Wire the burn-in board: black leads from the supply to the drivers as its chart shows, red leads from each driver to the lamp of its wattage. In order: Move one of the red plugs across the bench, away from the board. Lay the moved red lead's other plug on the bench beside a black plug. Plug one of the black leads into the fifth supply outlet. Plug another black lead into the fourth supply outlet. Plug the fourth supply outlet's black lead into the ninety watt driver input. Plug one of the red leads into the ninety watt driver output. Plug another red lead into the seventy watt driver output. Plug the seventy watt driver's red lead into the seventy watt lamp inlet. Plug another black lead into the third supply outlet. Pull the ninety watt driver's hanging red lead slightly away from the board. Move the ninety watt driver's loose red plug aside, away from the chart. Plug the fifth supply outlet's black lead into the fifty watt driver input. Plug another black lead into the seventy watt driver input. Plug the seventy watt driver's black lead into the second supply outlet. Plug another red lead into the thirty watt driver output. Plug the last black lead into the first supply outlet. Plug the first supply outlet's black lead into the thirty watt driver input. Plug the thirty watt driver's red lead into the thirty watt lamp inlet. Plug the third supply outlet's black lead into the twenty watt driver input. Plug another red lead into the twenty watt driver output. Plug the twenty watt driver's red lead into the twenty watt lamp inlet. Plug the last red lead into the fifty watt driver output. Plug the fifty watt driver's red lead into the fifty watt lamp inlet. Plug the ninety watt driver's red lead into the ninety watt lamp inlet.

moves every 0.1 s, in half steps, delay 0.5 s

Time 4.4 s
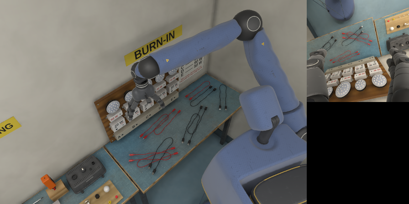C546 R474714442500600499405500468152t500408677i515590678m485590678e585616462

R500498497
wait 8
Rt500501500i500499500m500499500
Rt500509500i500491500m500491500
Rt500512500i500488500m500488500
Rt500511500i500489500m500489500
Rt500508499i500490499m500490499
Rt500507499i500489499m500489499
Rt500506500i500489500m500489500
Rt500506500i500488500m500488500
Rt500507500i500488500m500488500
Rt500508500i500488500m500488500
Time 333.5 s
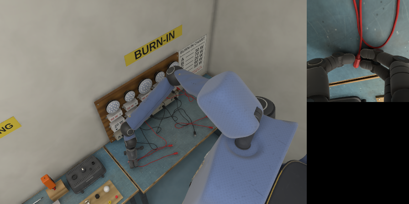C546 R434852443488599499531503405011t500482658i515514658m485516660e517712503

R503500500t500508496i500495500m500492496
R504496499t500510495i500493499m500490495
R506490497t500510495
R513470493t500510495i500493498m500490495e503480508
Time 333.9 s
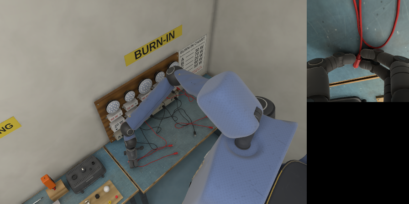C546 R434853443488599499531503405008t500484658i515515657m485514660e517712503

R517448488501502501500t500507497i500495499m500492497
R522424483500504500500
R529410481500508500500t500508496i500494498m500491496
R538398484501510499500t500510495i500493497m500489495e520448525
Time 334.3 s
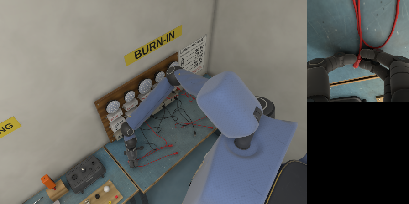C546 R434852443488599499531503405006t500485657i515514658m485513660e517712504

R548390491501514499500t500511494i500492496m500488494e527440529
R559392499500516497500e537436533
R569398509499518499500i500492496e552436536
R577406516500518497500t500511494
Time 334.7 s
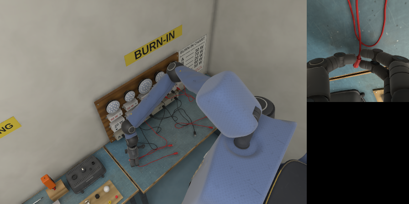C546 R438841441487599500529504404006t500485658i515514659m485513661e520704508

R582410524500518497500
R588420530500520497500
R591428538500522497500
R593432542500522497500e602454535
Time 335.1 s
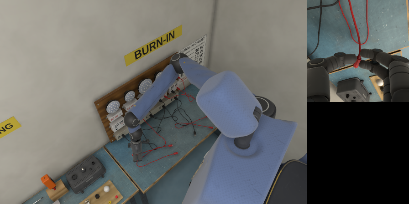C546 R449819440486599502519504402005t500486658i515513659m485513661e528691514

R591436549500524497500e609456531
R589440558500524497500e621458528
R587446565500524497500e631464523
R582452574500524497500
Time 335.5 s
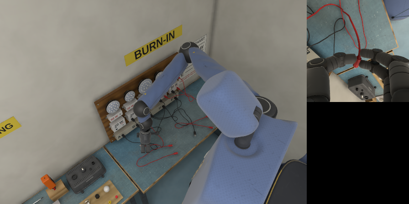C546 R467802446487599503505504400005t500486658i515513659m485513661e545681522

R579458582501524499500
R575466589501524499500e646484502
R568470596501524499500t500510495i500493497m500489495
R561478601500524497500t500509495i500494497m500490495
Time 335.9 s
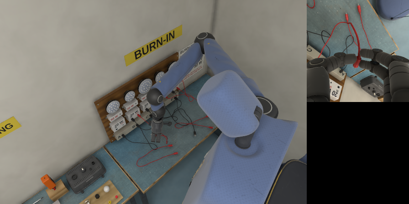C546 R488788459488599505486504401005t500486658i515513659m485513661e569672528

R557486602500522497500
R551486608501522499500t500508495i500494497m500491495
R547490610503522500500e596498479
R537494611503520500500t500509495m500490495e580498480
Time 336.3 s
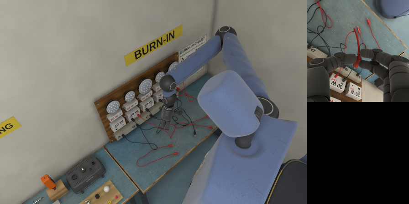C546 R502781475489599507472504404005t500486658i515513659m485513661e598668528

R529494614500520500500t500510495i500493497e561504483
R519498616500518500500t500511494i500492496m500488494e541504487
R508500616503516500500t500510494i500493496m500489494
R488508611503514500500t500511494i500492496m500488494
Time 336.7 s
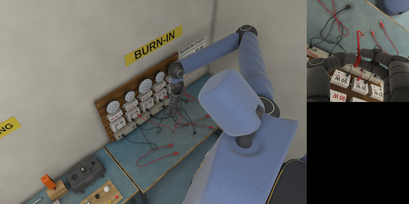C546 R513779497491599508457503410005t500486658i515513659m485513661e621668524

R469506604503512500500i500491496
R459510586503510500500
R456510569503508500500t500512493
R460508550e452500512
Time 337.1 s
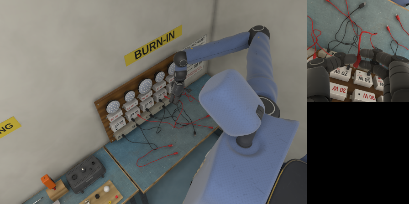C546 R519779522492599509445503416005t500486658i515513659m485513661e629668522

R467506537e459496508
R478504523
R487502513t500510494i500493496m500489494
Rt500508495i500494497m500491495
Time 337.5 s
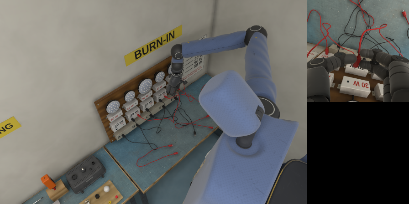C546 R512781544493599509438503422005t500486658i515513660m485513661e621669524

R499498499
hold
hold
hold
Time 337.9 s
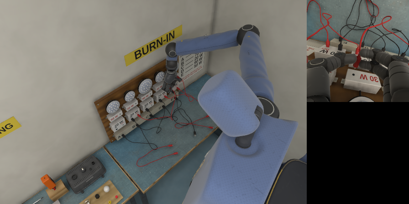C546 R507783551493599510437503422005t500486658i515513660m485513661e615668525

hold
R494496503501494499500
R489496509501490499500
R485498510501492499500
R487498507
